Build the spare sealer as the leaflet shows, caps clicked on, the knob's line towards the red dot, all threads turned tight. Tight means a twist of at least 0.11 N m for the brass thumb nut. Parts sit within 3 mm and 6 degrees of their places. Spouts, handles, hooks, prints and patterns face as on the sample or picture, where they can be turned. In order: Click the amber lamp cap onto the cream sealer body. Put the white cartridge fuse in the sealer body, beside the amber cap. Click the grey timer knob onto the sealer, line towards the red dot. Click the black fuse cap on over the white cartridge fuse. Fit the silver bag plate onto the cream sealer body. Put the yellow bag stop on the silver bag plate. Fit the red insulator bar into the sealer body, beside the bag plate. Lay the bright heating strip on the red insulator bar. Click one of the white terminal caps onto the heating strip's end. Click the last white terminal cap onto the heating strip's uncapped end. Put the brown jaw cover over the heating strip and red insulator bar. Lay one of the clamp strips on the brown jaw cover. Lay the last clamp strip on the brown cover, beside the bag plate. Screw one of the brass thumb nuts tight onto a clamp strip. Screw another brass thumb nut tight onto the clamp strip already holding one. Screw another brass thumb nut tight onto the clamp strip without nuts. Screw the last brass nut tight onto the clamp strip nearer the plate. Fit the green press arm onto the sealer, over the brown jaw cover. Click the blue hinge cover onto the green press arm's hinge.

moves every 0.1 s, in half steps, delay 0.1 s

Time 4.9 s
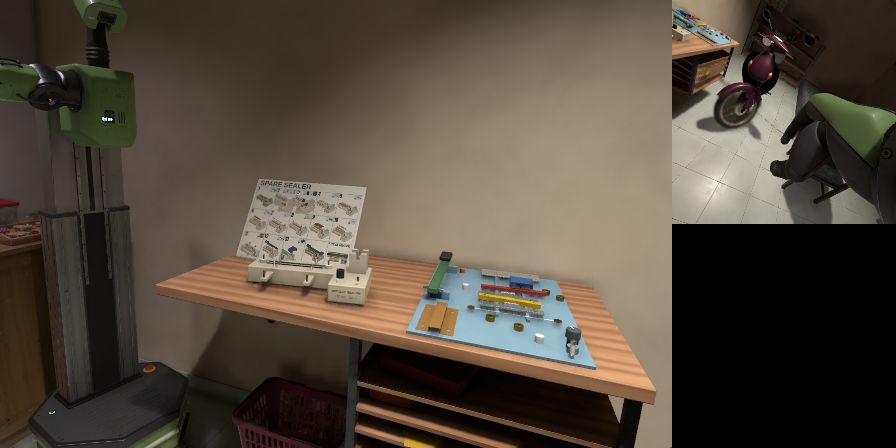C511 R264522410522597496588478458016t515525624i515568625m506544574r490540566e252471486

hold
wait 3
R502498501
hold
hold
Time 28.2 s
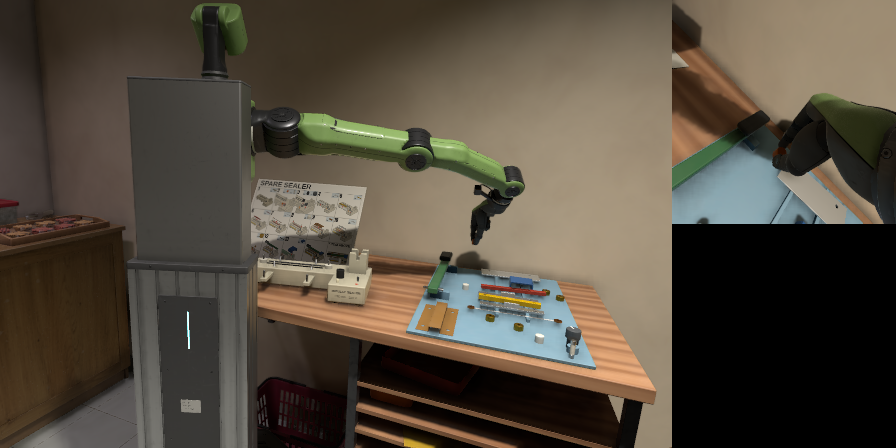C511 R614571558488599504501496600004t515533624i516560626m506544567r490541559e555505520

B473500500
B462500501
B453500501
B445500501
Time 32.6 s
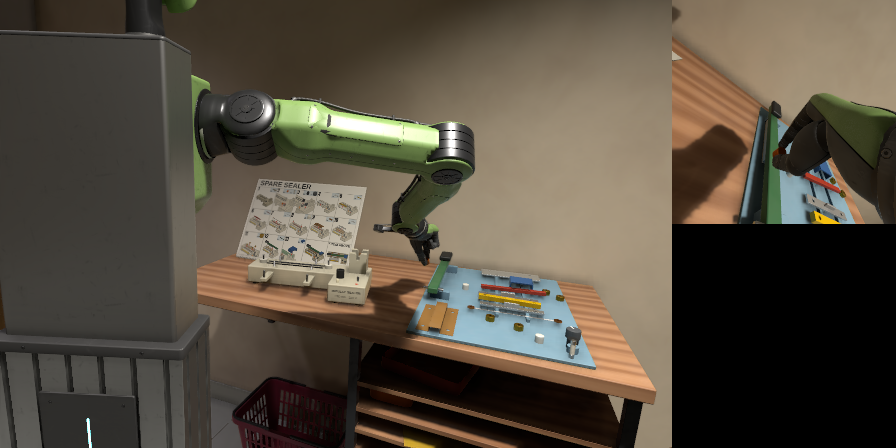C511 R567579528531591526546462580004t515533624i516560626m506544567r490541559e551507432

R397506461500522507500
R397498461496522509500
R399488460493522510500
R400480459491522513500
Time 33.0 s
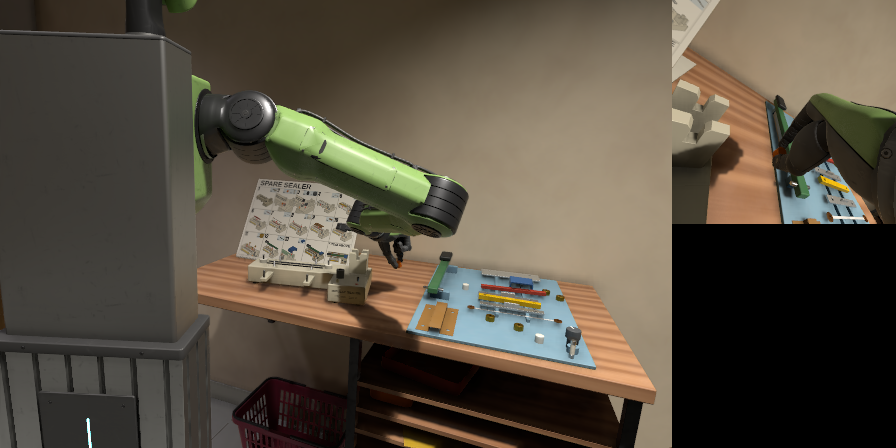C511 R546580520531593521559464572004t515533624i516560626m506544567r490541559e545530424

R404478456491522518500
R405480455488520521500
R409488460489516524500
R414496470491512525500
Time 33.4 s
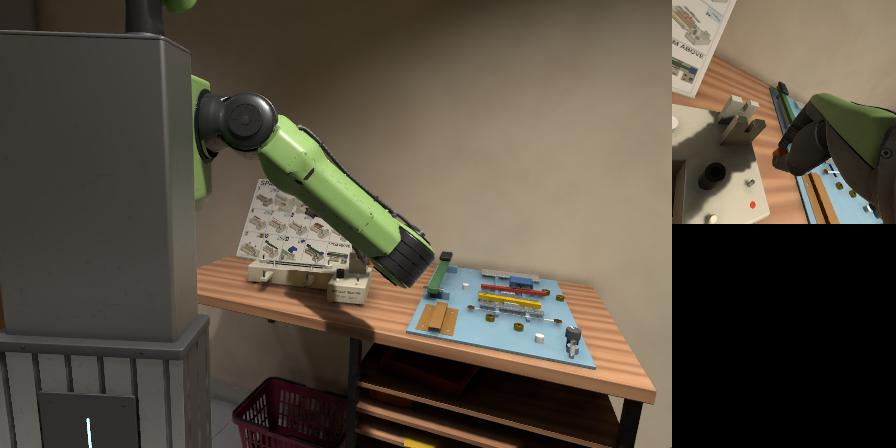C511 R525575511523597511573475564004t515533624i516560626m506544567r490541559e531552425

R429500480492508523500
R446502488495504518500
R469502496498502511500
R488502500
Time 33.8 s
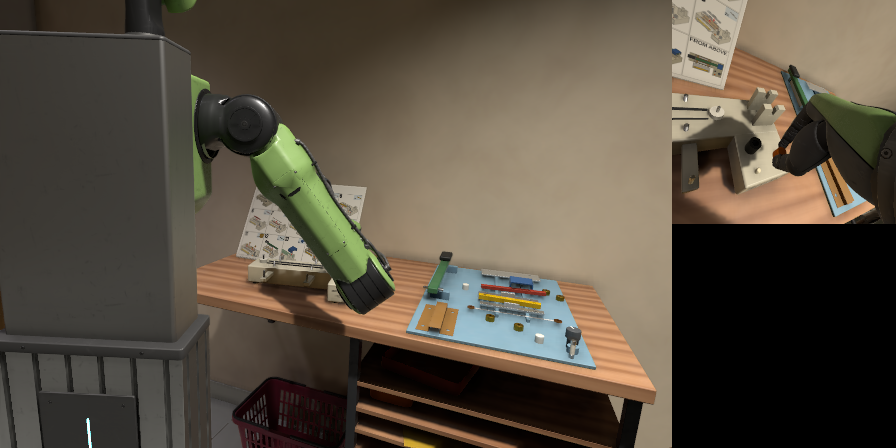C511 R510575506507600506579491560004t515533624i516560626m506544567r490541559e517566431

hold
hold
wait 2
R500512500498506503500
R500522500496510507500
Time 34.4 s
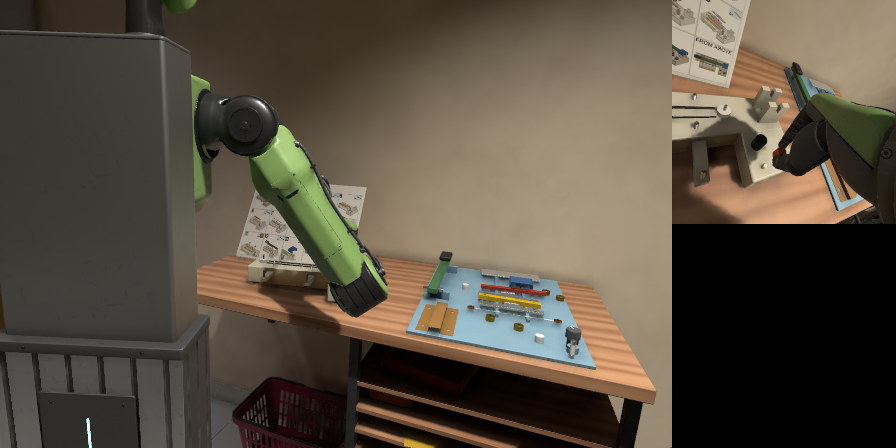C511 R508575506505600506580493560004t515533624i516560626m506544567r490541559e516567432

R500532500493510507500
R500534500491506506500
R500530500
R500522500
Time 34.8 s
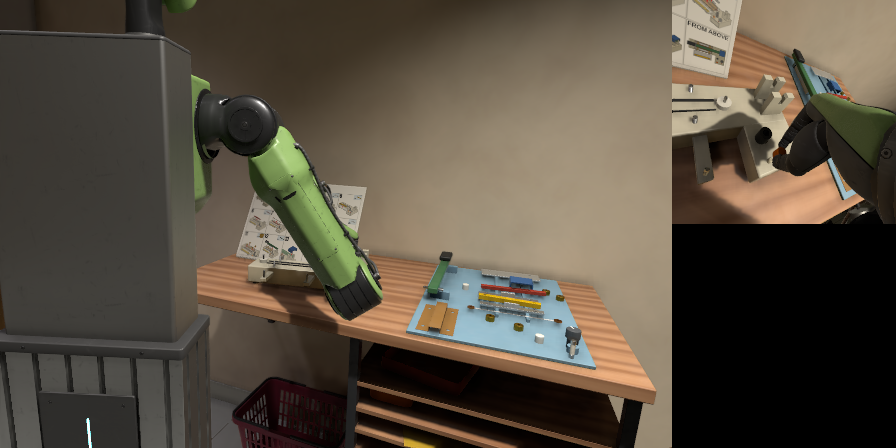C511 R508581506501600501583499555004t515533624i516560626m506544567r490541559e513569432

R500512500
R500504500500500500500
hold
hold
R499502502500498500500
